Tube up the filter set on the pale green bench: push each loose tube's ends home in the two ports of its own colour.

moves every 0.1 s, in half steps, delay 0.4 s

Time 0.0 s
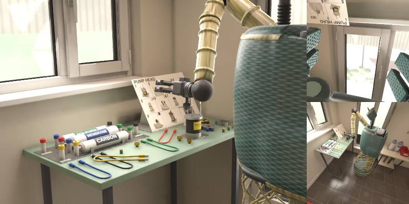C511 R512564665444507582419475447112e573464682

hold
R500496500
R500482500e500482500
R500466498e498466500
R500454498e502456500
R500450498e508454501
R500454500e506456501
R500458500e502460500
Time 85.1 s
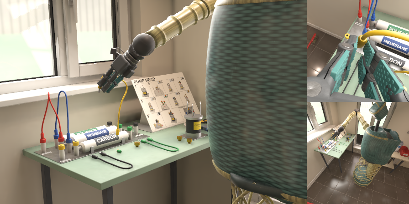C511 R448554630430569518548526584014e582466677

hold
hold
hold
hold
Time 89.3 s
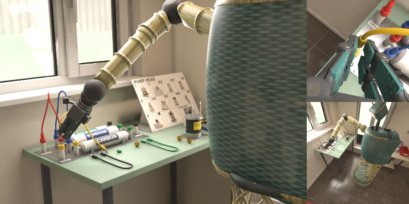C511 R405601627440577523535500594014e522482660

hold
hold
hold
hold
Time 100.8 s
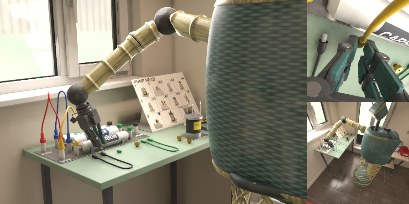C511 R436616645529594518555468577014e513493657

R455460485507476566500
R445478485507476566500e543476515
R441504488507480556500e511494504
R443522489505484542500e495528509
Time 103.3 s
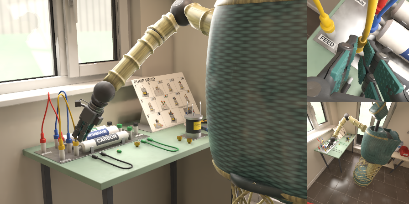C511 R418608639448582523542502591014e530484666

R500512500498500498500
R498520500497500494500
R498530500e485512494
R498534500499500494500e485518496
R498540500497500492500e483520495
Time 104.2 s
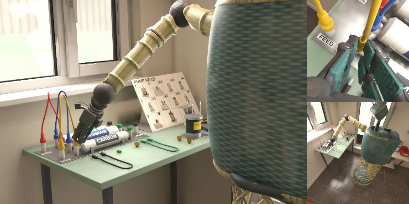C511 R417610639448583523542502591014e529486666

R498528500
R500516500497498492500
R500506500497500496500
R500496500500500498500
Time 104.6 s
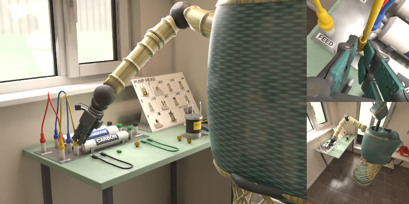C511 R417611639448582523542502591013e529487666

R500492498
hold
R500494500
hold
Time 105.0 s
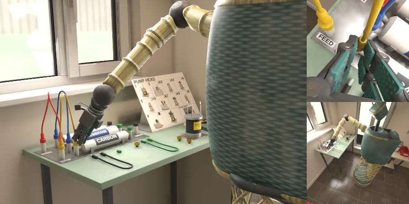C511 R417611639449583522542502591013e529486666

R500494500500500502510
hold
hold
R502500498
hold
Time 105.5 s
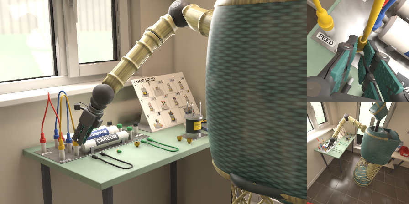C511 R417611639450584522542502591013e528485665

R506492497
R511482494
R521466490e524480508
R526456487e530470507
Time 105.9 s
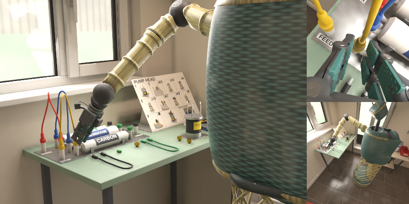C511 R417610639449583522542502591024e529485666

R523462490e525476506
R515476493e517482503
R507490495
hold
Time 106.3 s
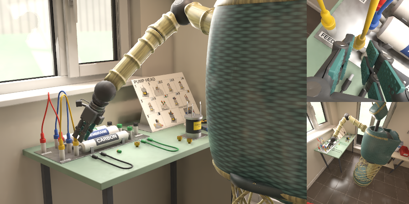C511 R420606638449583522542502591024e532482666

hold
R508486497498502500500
R519468491498504500500
R536442484496508503500
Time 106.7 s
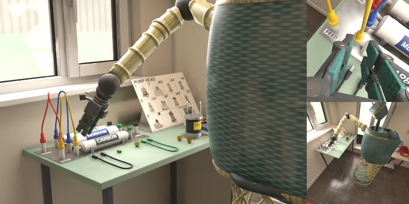C511 R424600636449583522542502591024e536478667

R549424478493514505500e559464512
R543430479486528511500e560484520
R532450483478544516504e546510523
R520470486473556521500e533530525
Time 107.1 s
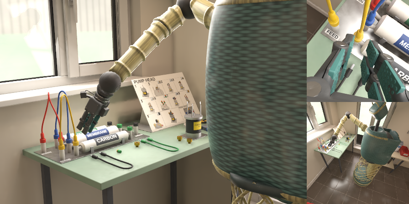C511 R425597636449583522544503590024e538475667

R514480487469562523507e524540524
R512486490470564525500e514548522
R512490490468564526500
R509496490466562528500
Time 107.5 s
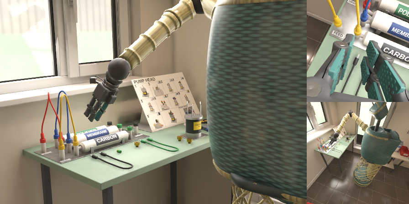C511 R434583631447581524560516578024e550472671

R507502493467560530500
R505506493467558532500
R503510493465558534500e507570519
R501516496464558537500
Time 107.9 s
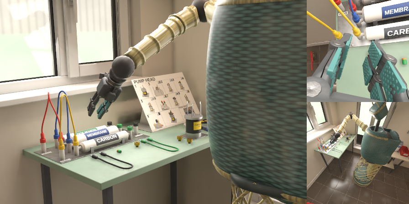C511 R437579629446578531583543536031e554481676

R501522496464558537500
R501522496466556536500
R499520496465556534500
R499520496465556534500
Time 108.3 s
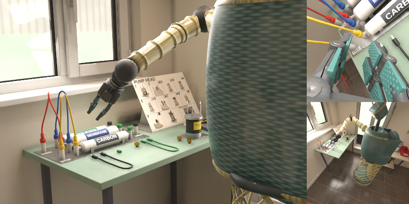C511 R439580627443573536574565485031e555493680

R501522496466558536500e492568503
R501524496466558536500
R502528498464556539500
R499538496464552540500
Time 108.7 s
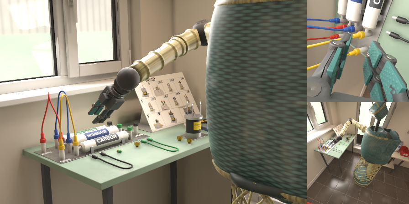C511 R439585627441568542539570441031e555507682

R499546496465550542500
R499552496465550544500e501588492
R500554498467550544500e500590488
R498562500472542539500e502584486
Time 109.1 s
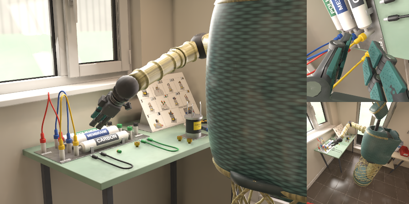C511 R439590627442565550489554417031e553522681

R498570500477532532500e503576483
R498564500485520521500e504558487
R498544500492510512500
R500522498497504505500
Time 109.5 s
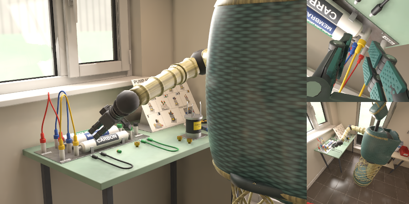C511 R439601626442560555445521419031e552540679

hold
hold
hold
R497506505
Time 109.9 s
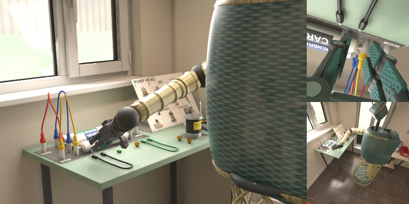C511 R438614627442557558430500429031e553553677

R493514507
R488528514500498498500
R483536519
R485532517
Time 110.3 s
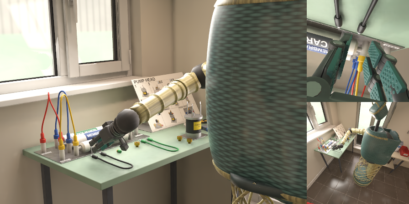C511 R438615626442557558429500429031e553553676

R489522510
R493514507
R497508505
hold
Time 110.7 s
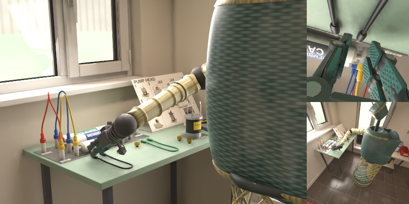C511 R435622630442557557430500429031e553555676

hold
R498500500500500500469
hold
hold
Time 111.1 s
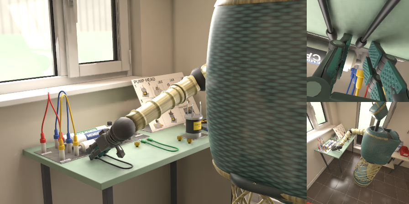C511 R434624631441557557430500429031e552556675

hold
hold
hold
hold
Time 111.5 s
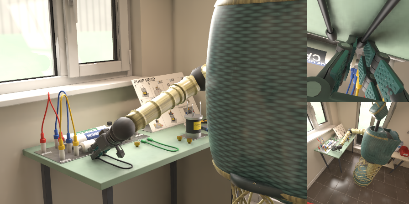C511 R434624631441557557430500429014e552556675

hold
R500490500
R500478500
R500458500
R502440500
R502418500e508466513
R500400502502498498500e509454515
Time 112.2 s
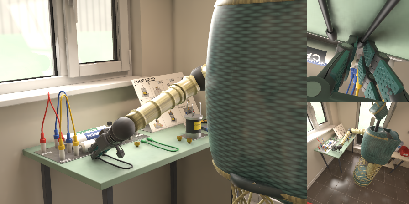C511 R434624631441557557430500428014e552556676

R499394504505494493500e504444513
R495394505510488488500
R488410504522474474500
R485422505534460460500
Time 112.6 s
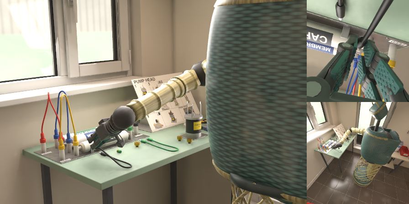C511 R434611632441557557430500428014e554550678

R480430503539454453500
R480430503540452451500e482410499
R480430503540452451500
R481430505538452451500
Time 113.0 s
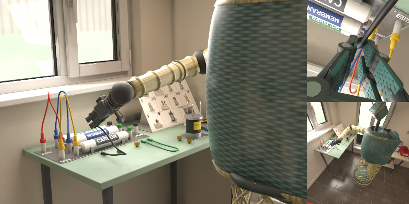C511 R433589633441559556439514422014e554535681

R479430506538452451500e482416487
R478430504540452451500
R478430504540452451500
R481430505540452451500
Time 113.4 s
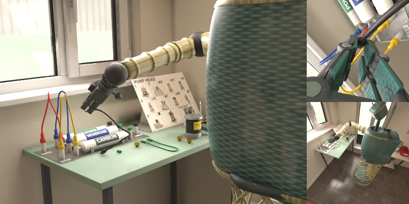C511 R429574634444563554481554418014e550515680

R485434507538452451500e488424478
R496440511538452451500e497434480
R522448521538452451500
R551460536536450451500
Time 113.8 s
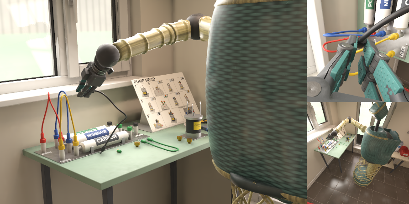C511 R425559635449567554532573440014e546496677

R581476549534448450500
R603492558532448450500e608474525
R608504563530448450500e616492527
R606514563530448450500e616502525
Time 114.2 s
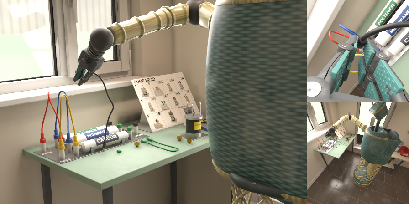C511 R425546638454568556573565481014e547481673

R606522561528448451500e615508519
R603530560528450451500e612516518
R599534558527452453500
R590536554523456458500
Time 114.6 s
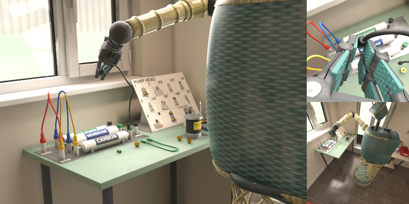C511 R445543650457571556590533528014e569475678

R567530539517466469500
R542518523511478480500
R518508511506490489500
hold
